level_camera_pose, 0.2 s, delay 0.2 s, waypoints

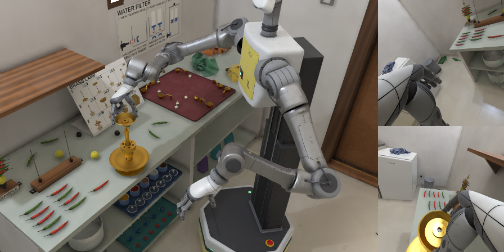R -259 907 1262, 19 93 -32, -87 1 -50, 63, tips 10 -2 134, 16 104 135, 7 49 68, -11 47 60. L 53 966 819, 0 100 0, 95 0 32, 104, tips 9 10 133, 25 -112 135, 7 -113 135, -11 -113 131. Base. Camera 1189, 1 60 80, 100 -2 0
R435727565519593468413501450063t500500500i500500500m500500500r500500500 L513742455500600500595500532104t500500500i500500500m500500500r500500500 B500500500

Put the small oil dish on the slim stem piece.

R435728565519593468413501450047t500509501i500491502r500499500 L513741455500600500595500532104
